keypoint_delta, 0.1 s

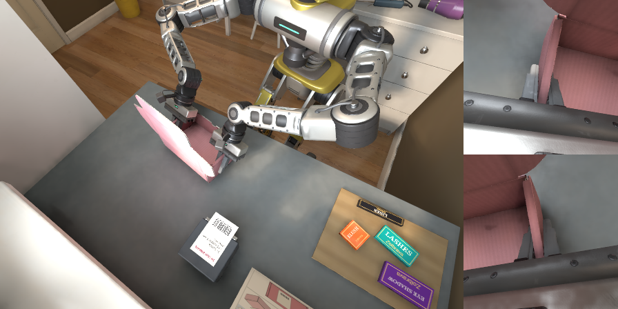R -245 670 480, -41 79 -46, -75 0 67, 9. L -74 672 334, -36 84 -41, -75 0 66, 9. Base. Camera 1459, -4 87 49, 100 5 0

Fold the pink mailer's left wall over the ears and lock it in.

R498510501494500506508500493 L503516507496489481489488487 B500500500
